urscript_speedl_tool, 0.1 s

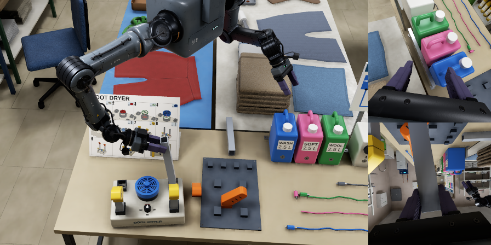R -80 1248 1163, 94 33 0, -5 14 99, 37. L 484 1226 1501, 50 79 -36, -59 0 -81, 70. Base. Camera 2383, 0 69 72, 100 0 0

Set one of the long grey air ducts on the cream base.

speedl(in_tool([-0.009, -0.060, 0.063, -0.14, 0.29, 0.26]), a=5) # right
rq_move(180) # right
speedl(in_tool([0.000, 0.000, 0.000, 0.00, 0.00, 0.00]), a=5) # left
rq_move(64) # left
set_base([0.000, 0.000, 0.00])
